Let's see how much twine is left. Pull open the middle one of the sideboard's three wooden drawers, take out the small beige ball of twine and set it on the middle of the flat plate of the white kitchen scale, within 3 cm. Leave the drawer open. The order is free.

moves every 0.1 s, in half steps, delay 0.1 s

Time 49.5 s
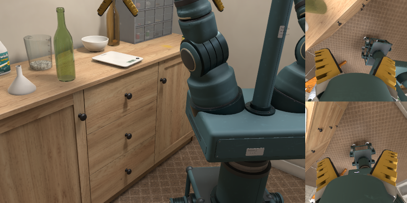C526 R561554590500600500600500510087e613490525 L470553539500600500600500510087e504478466

hold
L500516504502500499500
L504538511502498496500
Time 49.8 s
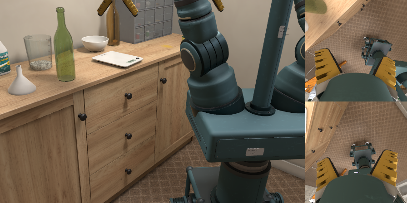C526 R561554590500600500600500510087e613490525 L470554539500600501600500510087e504478466

L506568522503496493500
L508592528505494492500
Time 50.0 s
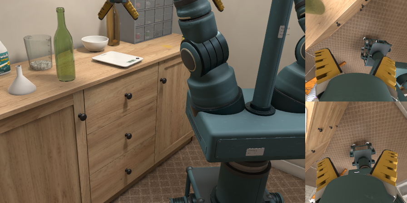C526 R561554590500600500600500510087e613490525 L471560541502600502599497511087e502479470

L510606532507492491500
L512610532508490490500
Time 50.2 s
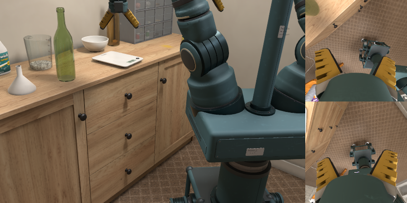C526 R561554590500600500600500510087e613490525 L472571544506600504599494513087e499481475

L512606532508490490500
L511608533508490490500
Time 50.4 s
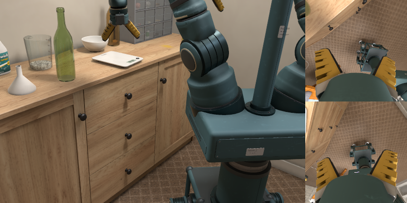C526 R561554590500600500600500510087e613490525 L473582548509599507598490517087e496484482

L510606532508488490500
L510610532511486491471
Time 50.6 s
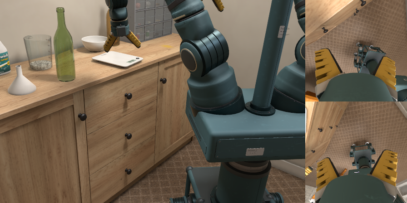C526 R561554590500600500600500510087e613490525 L474593551512599509597486521087e492488489

L512606532512486493500
L512606532510486494500
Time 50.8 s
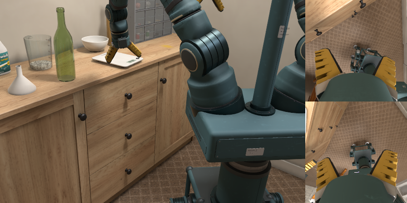C526 R561554590500600500600500510087e613490525 L475604554514598514595483525087e488493495

L512608532510484494500
L511610533512482493500
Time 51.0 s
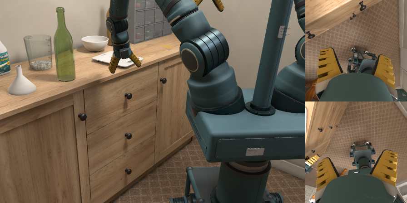C526 R561554590500600500600500510087e613490525 L476615558516597518593480529060e484500502

L511610533513482495500
L511608533512482497500
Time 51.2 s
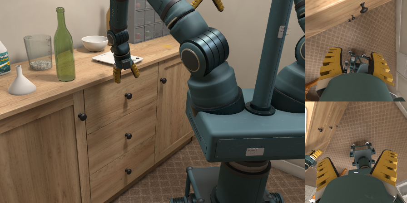C526 R561554590500600500600500510087e613490525 L477627561516596523591476534059e480508507

L512608535513480499500
L511604533513480499500
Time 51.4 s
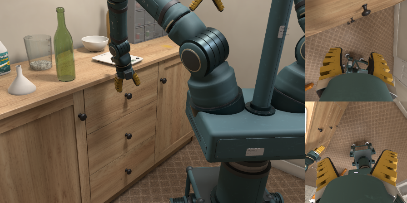C526 R561554590500600500600500510087e613490525 L479638565515595528588474540059e476517512

L511608533513478499500
L509606534514478501500
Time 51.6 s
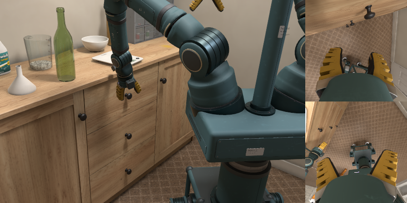C526 R561554590500600500600500510087e613490525 L480649568513593533585472545059e472527515

L509606534515476502500
L511608533515476505500
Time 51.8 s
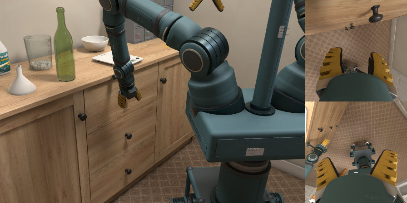C526 R561554590500600500600500510087e613490525 L481660571510592539581470550059e469539518

L509606534515474505500
L509606534516474507500
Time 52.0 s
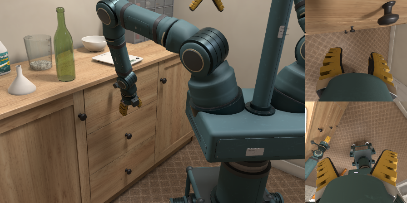C526 R561554590500600500600500510087e613490525 L482671575505590543577469556059e468550521

L507608535517472509500
L507610535516472511500
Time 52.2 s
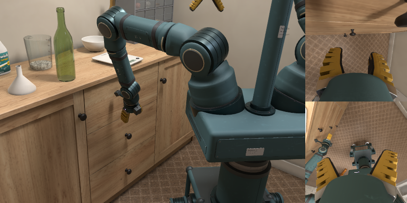C526 R561554590500600500600500510087e613490525 L482682578498588548572468561059e469563523

L505606536518472515500
L503600536517472518500
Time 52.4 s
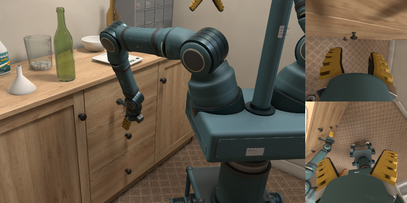C526 R561554590500600500600500510087e613490525 L483694582489584552567468567059e471576524

L497582530516474516500
L496560524513480513500
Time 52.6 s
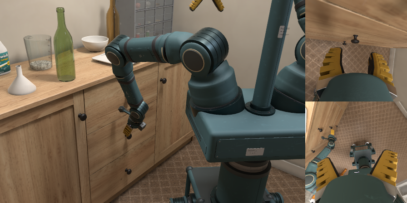C526 R561554590500600500600500510087e613490525 L483703585479581555562468571059e476587526

L495534515508488509500
L498512508
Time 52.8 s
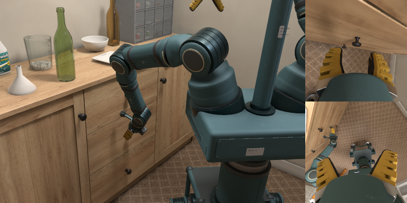C526 R561554590500600500600500510087e613490525 L482707586473578556560468573059e479593526

hold
L500500500
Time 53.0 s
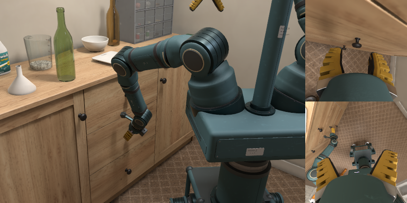C526 R561554590500600500600500510087e613490525 L482707587473578557560468573059e479593526

hold
L497508507
L491520517
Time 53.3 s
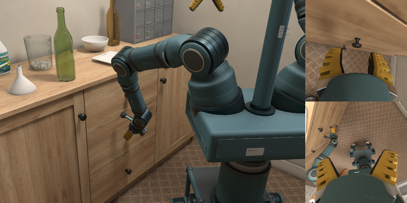C526 R561554590500600500600500510087e613490525 L482708587473578557560468573059e480594526

L487536529
L481548539501500502500
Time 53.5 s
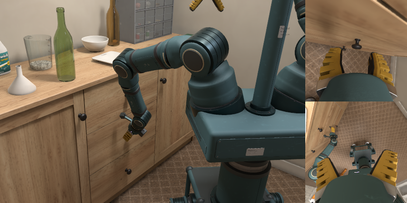C526 R561554590500600500600500510087e613490525 L480711590473578557560468573059e482598527

L483548538
L486542532
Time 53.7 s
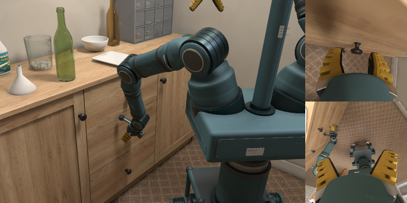C526 R561554590500600500600500510087e613490525 L479717594472577557560468573059e487604527

L488532523
L491526520
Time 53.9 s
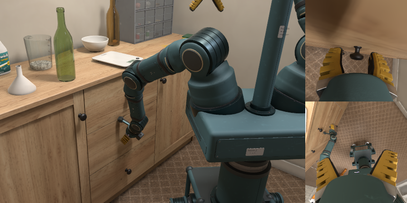C526 R561554590500600500600500510087e613490525 L477720596472577557560468573059e491609527

L495516515
hold
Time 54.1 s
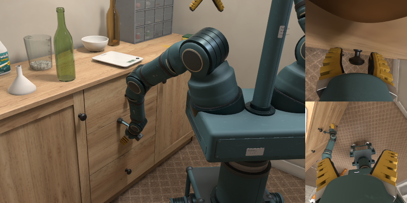C526 R561554590500600500600500510087e613490525 L477721597472577557560468573059e493611527

L497502502
L500502500
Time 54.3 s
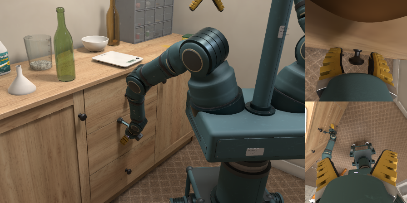C526 R561554590500600500600500510087e613490525 L477722597472577557560468573059e493611527

hold
hold
hold
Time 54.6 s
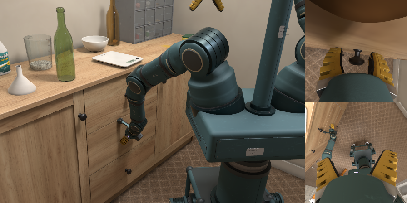C526 R561554590500600500600500510087e613490525 L477722597472577557560468573059e493611527

L503500501500500500460
L504502500500500500460
L504502500500500500460
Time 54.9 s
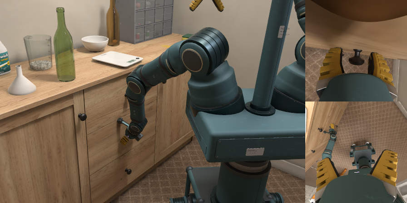C526 R561554590500600500600500510087e613490525 L477722598472577557560468573054e494611527

L502502499500500500460
L500500500500500500469
